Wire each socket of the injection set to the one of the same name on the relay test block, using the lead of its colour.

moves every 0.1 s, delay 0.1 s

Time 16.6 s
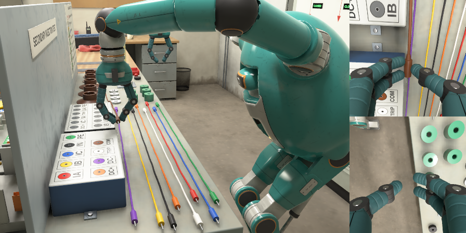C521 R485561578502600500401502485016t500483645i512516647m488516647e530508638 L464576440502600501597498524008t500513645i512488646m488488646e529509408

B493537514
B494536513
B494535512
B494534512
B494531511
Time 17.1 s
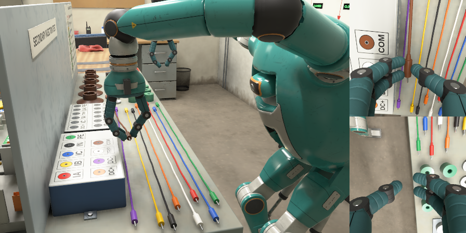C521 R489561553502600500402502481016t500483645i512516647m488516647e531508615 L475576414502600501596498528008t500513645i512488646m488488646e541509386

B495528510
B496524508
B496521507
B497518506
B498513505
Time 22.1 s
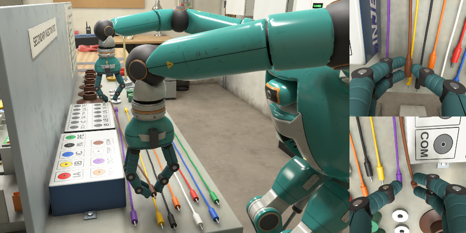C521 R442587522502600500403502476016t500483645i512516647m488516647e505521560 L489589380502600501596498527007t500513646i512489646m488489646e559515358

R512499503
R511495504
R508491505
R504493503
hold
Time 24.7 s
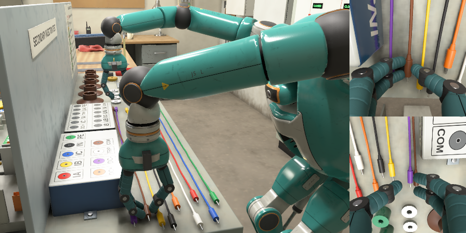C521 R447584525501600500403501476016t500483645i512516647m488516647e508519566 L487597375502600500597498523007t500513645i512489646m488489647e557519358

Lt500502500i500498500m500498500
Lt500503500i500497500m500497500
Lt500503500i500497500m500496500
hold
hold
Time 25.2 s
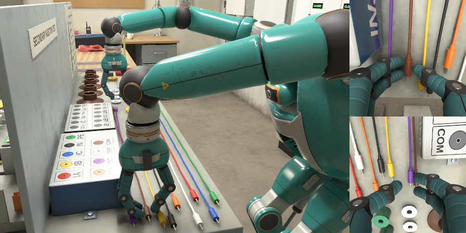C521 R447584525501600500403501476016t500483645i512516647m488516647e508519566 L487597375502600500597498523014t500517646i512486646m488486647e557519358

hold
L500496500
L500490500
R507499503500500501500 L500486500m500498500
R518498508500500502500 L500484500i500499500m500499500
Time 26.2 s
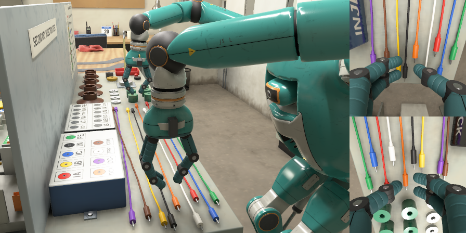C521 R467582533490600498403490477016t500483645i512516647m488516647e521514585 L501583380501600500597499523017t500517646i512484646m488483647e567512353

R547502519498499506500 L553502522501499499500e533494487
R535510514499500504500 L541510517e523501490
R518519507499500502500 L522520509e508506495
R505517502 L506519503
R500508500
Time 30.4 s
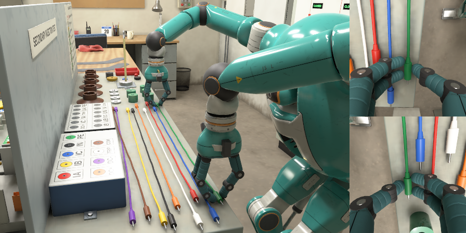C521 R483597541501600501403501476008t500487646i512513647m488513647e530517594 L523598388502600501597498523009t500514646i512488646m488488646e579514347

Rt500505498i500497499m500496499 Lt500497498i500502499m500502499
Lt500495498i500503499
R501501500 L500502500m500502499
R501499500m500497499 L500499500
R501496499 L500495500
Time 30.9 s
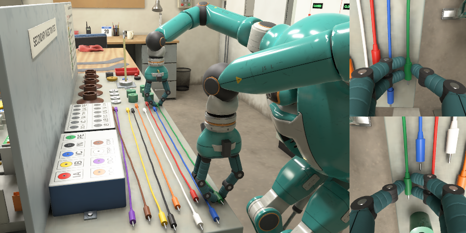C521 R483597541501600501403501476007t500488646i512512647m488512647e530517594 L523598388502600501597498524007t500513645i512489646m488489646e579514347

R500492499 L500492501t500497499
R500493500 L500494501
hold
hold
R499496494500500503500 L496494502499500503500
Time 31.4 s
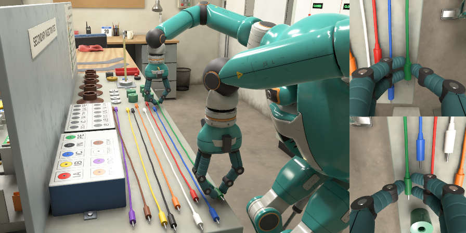C521 R484595541502600501403502476007t500488646i512512647m488512647e530517595 L523596389502600501597498524007t500513646i512489647m488488646e580513347

R497491488499500506500 L492488504497501506500
R493486482499499509500 L485484503496501508500
R488485480500498512500 L477483502495501510500
R481487479500498513500 L472483500494501512500e494491505
R477490481499499513500 L471486498494501513500
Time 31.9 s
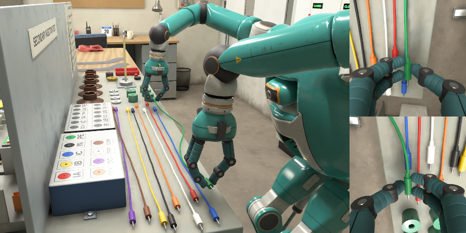C521 R480590534488599500404489475007t500488646i512512647m488512647e529515593 L516589390490599495597511522007t500513646i512489647m488488646e579511348

R474491483499499514500e491496490 L470487497494501513500
R474491484499499514500 L470488497494501512500
R474491483499499513500 L470488497494502512500
R474493483499499512500 L470488496495502512500
R473492483500499510500 L470488496496501509500
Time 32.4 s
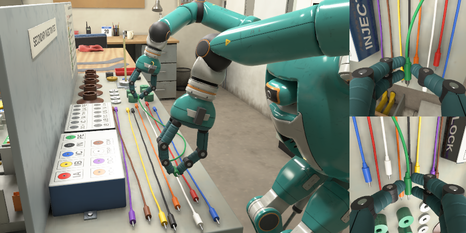C521 R466584525464593499410465473007t500488646i512512647m488512647e524514588 L499582388467593485592535517007t500513646i512489647m488488646e575509350

R473492483500499508500 L469488497497500506500
R474492481 L469489498e482495512
R477494480 L470491498
R482498483 L476496499500500501500
R489504490 L484503499
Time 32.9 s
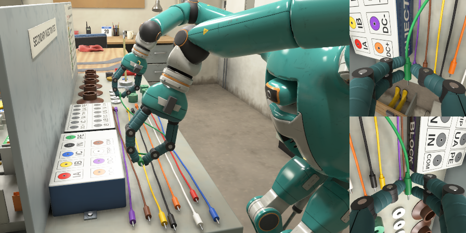C521 R452580515454589498415456472007t500488646i512512647m488512647e516515579 L483575387459589481588544515007t500513646i512489647m488488646e567507355

R495504496 L493504500
L498501500
R500500500
hold
R500501500 L500501500
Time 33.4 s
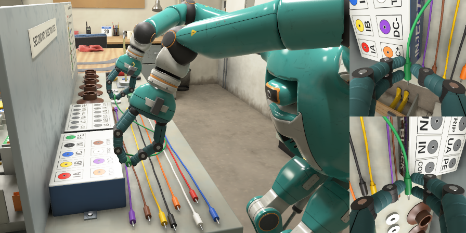C521 R449581512454589498415455472007t500488646i512512647m488512647e514516576 L478576387458589481588545515007t500513646i512489647m488488646e564508357

R496506498 L498506498
R492511496e495502493 L496511496
R492512496e494502491 L494512496
R494510497 L495511498
R497511495 L496511501
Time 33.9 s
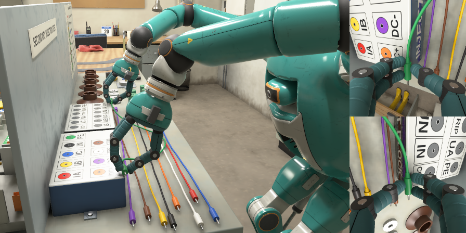C521 R446585511454589498415455472007t500488646i512512647m488512647e512516573 L476580385458589481588545515007t500513646i512489647m488488646e563510357

R499513491 L496512503
R500513491t500503499i500495498 L497512503t500497499
R501511495500500499500i500496499m500495498 Lm500504499
Lt500496498
hold
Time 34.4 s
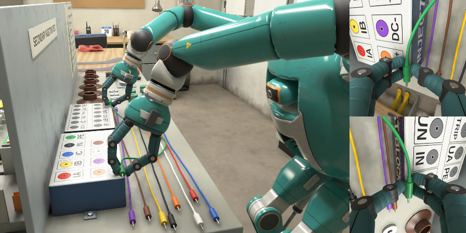C521 R445586508452588497416453473007t500489645i512514646m488513647e510518571 L475582386457588481587546515007t500512645i512488646m488487646e561511357

R500510499
hold
Rt500506497i500492498m500493497 Lt500494498i500506499m500507498
Rt500516492i500484494m500485494 Lt500484492i500514495m500515494
R500509499t500526484i500476489m500477489 L499509501t500474485i500522490m500523489
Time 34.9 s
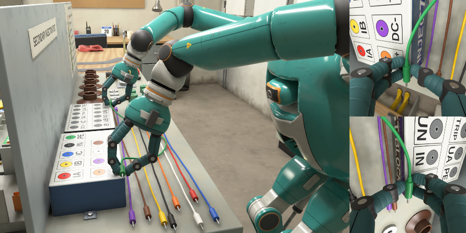C521 R445586508452588497416453473007t500489645i512514646m488513646e510518571 L475582386456588481587547515006t500511645i512488646m488487647e561511357

R500505499t500530481i500472487m500474487 L500505500t500470480i500526487m500527486
R501500500i500473487 L501499500t500470481
R502493501t500529481 L504489501500500499500
R504486502499500500500 L506478502503498502500
R506479502490505503500 L507471507509494508500e519488492
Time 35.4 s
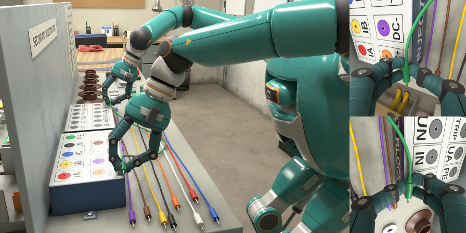C521 R446585508454589497415455473004t500491644i512511645m488512646e511517572 L476579386457588482587546516004t500509644i512489646m488488646e562511357

R508478503481510504500 L506472513515490513500
R506479505476512506500 L502478522517489515500
R504480506474512507500 L497486528517489515500
R502480507473513507500 L494491531518489515500
R500480507473513507500 L493492532518489515500
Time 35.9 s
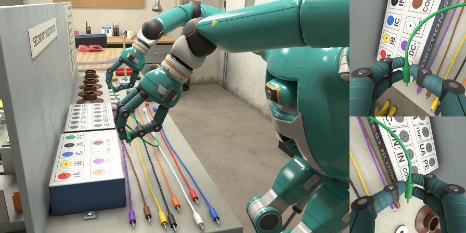C521 R448573510442577475419442509004t500491644i512512645m488512646e521516585 L477567397438579496569557545004t500509644i512489646m488488646e571508353

R496482506473513507500 L493494532517489515500
R491485504473513507500 L493494532517488515500
R485491501473513507500e507506508 L493494532518488516500e486509506
R481496497473513507500 L493494532518489516500e482513508
R480500494473513507500 L493494532517489515500e477519510
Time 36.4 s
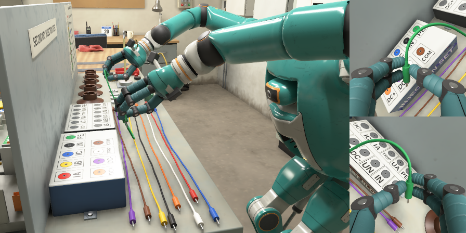C521 R443564512424551458435448556004t500491644i512512645m488512646e530519595 L473562414418558503540553575004t500509644i512489646m488488646e566513354

R480502492473513507500 L491494531517489515500e474523512
R479501492473514507500 L485494529518489516500
R479502491473514507500 L478496523518489516500
R478500490475512507500e488566489 L471497513518488516500e477554515
R478501490478510507500e493579485 L466500503518488516500e482567515
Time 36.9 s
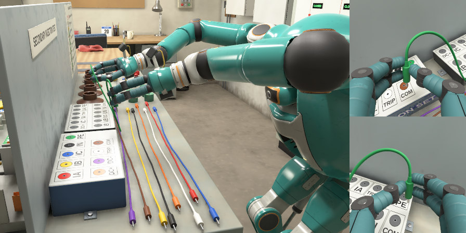C521 R432564507410519461457477587004t500491644i512512645m488512646e524534592 L464558429405532499510532594004t500509644i512489646m488488646e552525361

R475505495485508504500e494566482 L462502497519488517500e488568519
R475508495e493540480 L459503496518488517500e489564526
R480515492e495532481 L457513494511492511500e493557528
R485528494e501538482 L459524494e497548526
R492528497e505536486 L474530496e504542520
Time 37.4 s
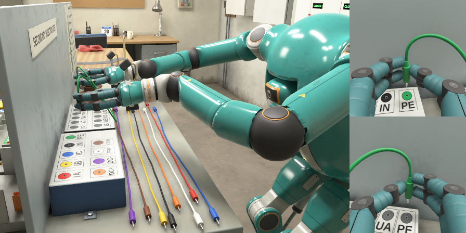C521 R420569503406509466465491593004t500491644i512512645m488512646e520562583 L442562427401511487487503599004t500509644i512489646m488488646e545559373

R498521499500501501500e507527491 L492528499e509536513
R501511499e505515495 L500517500e507522507
Re502506498 L500507500
hold
hold
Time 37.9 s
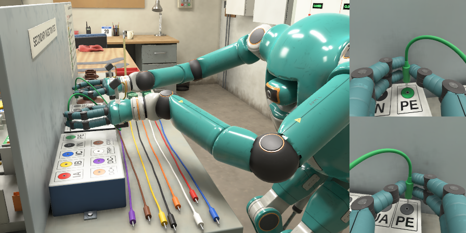C521 R419577503406509467466490594004t500491644i512512645m488512646e523574579 L438571426401510487487504599004t500509644i512489646m488488646e547574379

hold
hold
R500503499501499500500 L499503501499500501500
R500507499502499500500e502508497 L499508502498500501500e502509505
R499508499e504512495 L499510502498500500500e504512506
R500507499e504511495 L499508501e504512505
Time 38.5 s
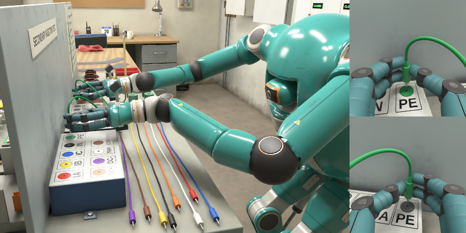C521 R419579503406510466465489593004t500491644i512512645m488512646e523575578 L438574427401509487487506599004t500509644i512489646m488488646e547575380

R500508500e504511496 L500508500e505511505
R500512501e505513495 L501512500e505512504
R500508500e504509497 L500508500e504508503
Re502504499
hold
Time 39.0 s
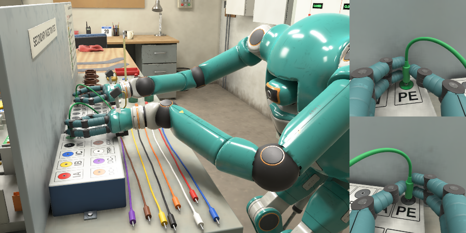C521 R419582502406509466465489593004t500491644i512512645m488512646e525581576 L438577427401509486487506599004t500509644i512489646m488488646e549581383

hold
L500503500500501500500
hold
R500505500500500500500 L500505501
R500510500 L500509501
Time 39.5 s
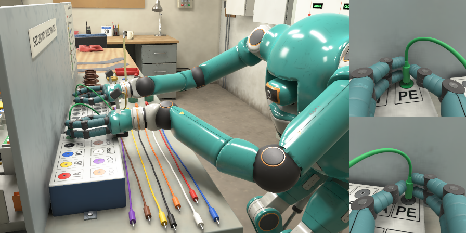C521 R419582502406509466465489593004t500491644i512512645m488512646e525581576 L438577427401508487488507599004t500509644i512489646m488488646e550581383

R501514500e506512495 L500514501e505512507
R500517500e507514494 L499518500e507515508
R500517500e506513494 L499519500e506514507
R500516500e506512495 L500518501e506512506
R500517500 L500516501e505510505
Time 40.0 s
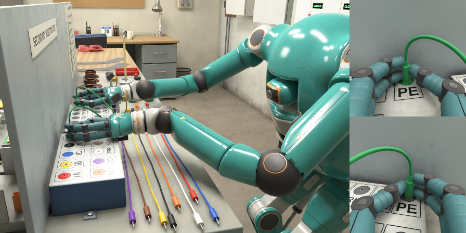C521 R419584502406507466465488593004t500491644i512512646m488512646e527586574 L438579427401507487488507599004t500509644i512489646m488487646e551585385

hold
R500513500 L500512501
R500505500e501501501 L500505501e503507505
R500502500 L500501501e503508506
R500501500 L500501501
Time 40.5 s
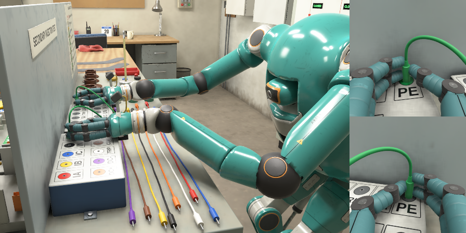C521 R419584502406508466465488593004t500491644i512512646m488512646e528587573 L438579427401508487488506599004t500509643i512489646m488487646e552588387

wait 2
Rt500526484i500477489m500476488 Lt500475484i500523488m500524488
Rt500513493i500487495m500487494 Lt500487493i500512494m500514494
Rt500498500i500500499m500499499 Lt500502500i500500499m500501499
R500502500t500492502i500504501m500504500 Lt500508502i500495501m500497500
Rt500492502i500505501m500504500 Lt500509502i500495501m500496500
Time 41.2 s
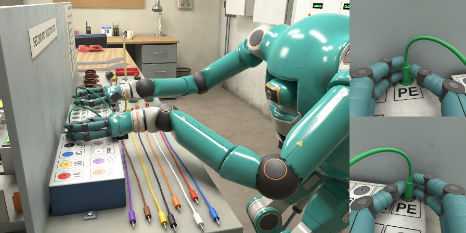C521 R419584502406509466465488593006t500490644i512512646m488513646e528587573 L438579427401509487488507599006t500510644i512488646m488487647e553589388

Rt500492502i500504501m500504500 Li500495501
R504498501t500497500i500503500m500502500 L507498501t500503501e505506502
R511495504i500501500 L519493502t500499500i500499500e512513502
R520491508t500501500i500499500 L533486504t500499500i500501500m500501500
R528489510t500501500m500499500 L547479506
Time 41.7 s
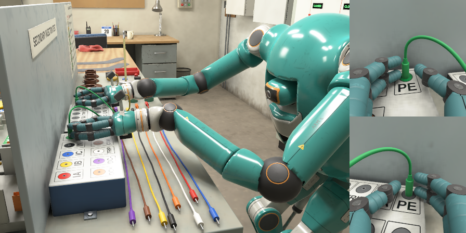C521 R421583503406509466465489593019t500482646i512518647m488517646e529586575 L442578427401509487488506599019t500518646i512482647m488483647e555591388

R530486511 L552476504497502496500e514501480
R528487510 L548478501491508489500e507484467
R524487510503498498500 L540485492487513484500e506470456
R522488509507494495500 L531495478485515482500e512463450
R520489508511490491500 L524502470486514482500e518460450
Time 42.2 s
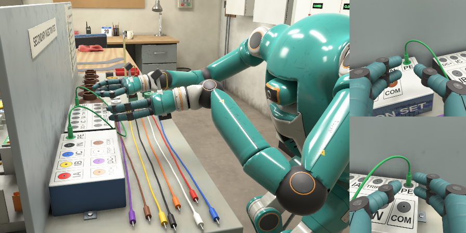C521 R436577509407511465464487592017t500482646i512516647m488516646e536582587 L466568428402522496500518598017t500518646i512484647m488484647e562588374

R519491507516486488500 L519505468487513483500e521459455
R518491506518484486500 L516505469488512485500e521460462
R517495507518485486500 L514506470489511486500
R516497507518486486500 L513506471489511486500
R516499507517485486500 L513505471489511486500
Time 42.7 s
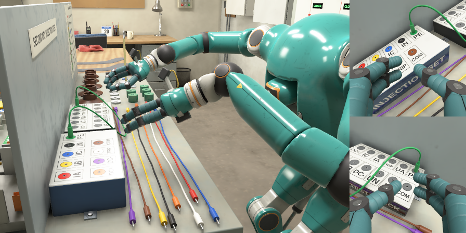C521 R446573512423541452439473575017t500482646i512516647m488516646e534544601 L477571412414550510531536588017t500518646i512484647m488484647e573567352

R516502506517485486500 L514505471490511486500
R517505503518484485500 L514506471489511485500
R518506501520483484500 L515506470488512484500
R519507501520482484500 L515507469488512484500
R519506502519482484500 L515506469488512485500
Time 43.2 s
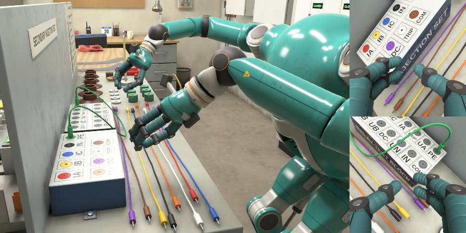C521 R456575515452575454415473545017t500482646i512516647m488516646e532530599 L485574396433573513559541570017t500518646i512484647m488484647e581550344

R519506502519483485500 L515506469488512485500
R518507502520483485500 L515507469488512485500
R517509502520483485500 L515507469488512484500
R516510501520483485500e475501472 L514507470488512484500
R514514501520484485500e474498467 L514510471488513485500
